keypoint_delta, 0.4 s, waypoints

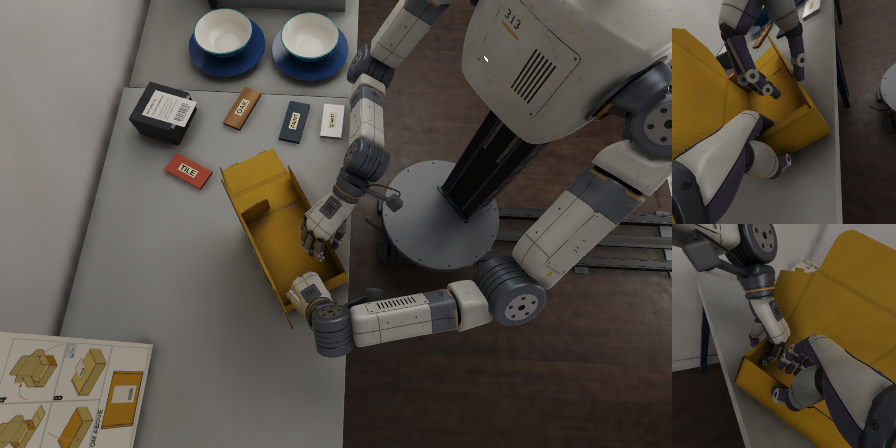R -7 870 239, -4 94 -34, -75 -26 -61, 28, tips 15 25 125, 21 68 126, 4 69 125, -12 69 121, -28 71 109. L -32 932 147, 2 100 -4, 51 -4 -86, 4, tips 15 -43 122, 21 -61 123, 4 -63 123, -13 -64 121, -27 -64 109. Base. Camera 1728, 1 95 33, 100 -1 0

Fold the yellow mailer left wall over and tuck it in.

R513457462489503523514512526t500502499i500488499m500491500r500493500l500491500 L499514500501499503506499496t503476488i499511497m500503499r500503499l500501499 B500500500
